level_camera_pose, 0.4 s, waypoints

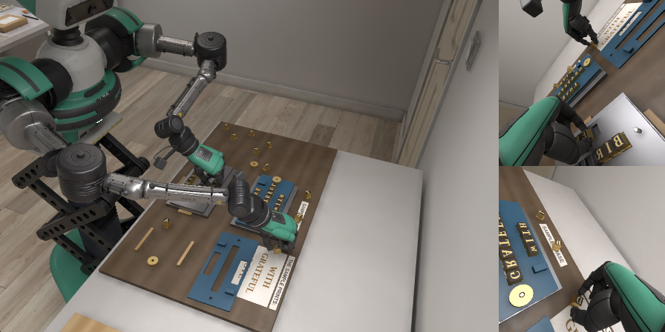R 96 794 656, -1 100 0, 98 0 19, 11, tips 15 28 124, 15 66 125, 6 43 74, -10 40 66, -21 39 60. L -82 783 865, 8 98 20, -94 1 33, 3, tips 15 -34 124, 16 -59 125, 7 -45 63, -10 -43 56, -22 -42 51. Base. Camera 832, 2 63 77, 100 -3 0
R524699414499600500598500519011t500500500i500500500m500500500r500500500l500500500 L479696466508598520406501533003t500500500i500500500m500500500r500500500l500500500 B500500500

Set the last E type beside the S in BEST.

R524699414499600500598500519004t500506500i500494500 L480696466508598520406501533005t500501500i500498500l501501501
